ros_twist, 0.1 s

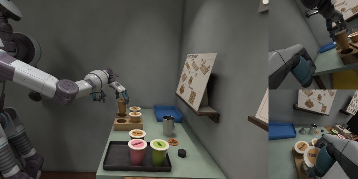R 743 196 976, 15 14 -98, 67 -74 0, 75, tips 21 10 153, 30 107 154, 6 104 155. L 564 370 923, 53 7 -85, -81 -27 -53, 0, tips 30 -54 100, 26 -60 154, 8 -55 93. Base. Camera 764 -991 1335, 6 97 -22, 100 -6 2

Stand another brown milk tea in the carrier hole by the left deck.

right_twist: {linear: {x: 0.000, y: 0.000, z: 0.000}, angular: {x: 0.00, y: 0.00, z: 0.00}}
right_gripper: {position: 0.060}
right_thumb: {thumb_x: 0.000, thumb_y: 0.000, thumb_z: 0.000}
right_index: {index_x: 0.000, index_y: 0.000, index_z: 0.000}
right_middle: {middle_x: 0.000, middle_y: 0.000, middle_z: 0.000}
left_twist: {linear: {x: 0.000, y: 0.000, z: 0.000}, angular: {x: 0.00, y: 0.00, z: 0.00}}
left_gripper: {position: 0.000}
left_thumb: {thumb_x: 0.000, thumb_y: 0.000, thumb_z: 0.000}
left_index: {index_x: 0.000, index_y: 0.000, index_z: 0.000}
left_middle: {middle_x: 0.000, middle_y: 0.000, middle_z: 0.000}
cmd_vel: {linear: {x: 0.000, y: 0.000}, angular: {z: 0.00}}
